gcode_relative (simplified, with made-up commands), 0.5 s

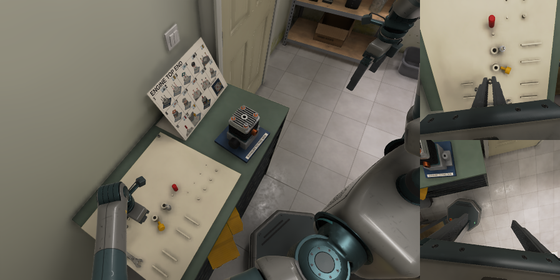R 354 -400 327, 0 0 -100, 0 -100 0, 128. L 529 535 93, 0 0 -100, -92 -40 0, 12. Base. Camera 168 412 988, 44 -27 -86, -62 -78 -6

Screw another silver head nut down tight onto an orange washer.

T2 G91 G1 X16.5 Y-104.5 Z42.1 A0.0 B0.0 C21.0 S0.0
